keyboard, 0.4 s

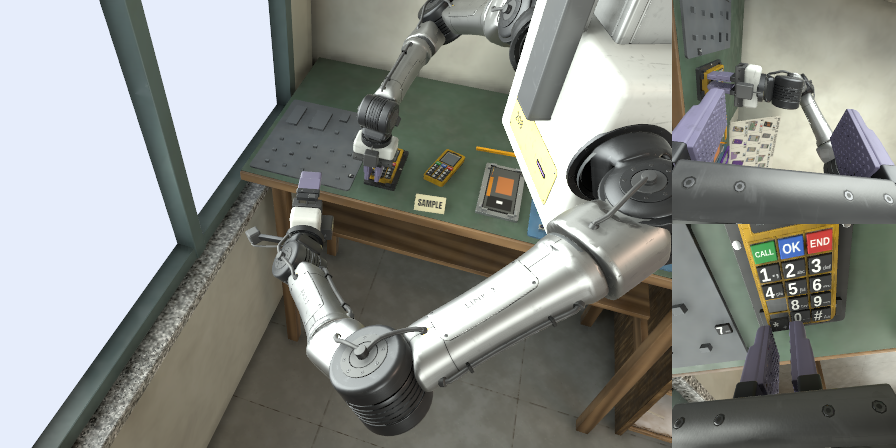R 102 885 971, 0 100 0, 95 0 -32, 14. L -39 742 741, 9 0 100, 0 -100 0, 94. Base. Camera 1787, 1 74 67, 100 -1 0

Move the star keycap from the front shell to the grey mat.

R> a18 r7 w21 x4
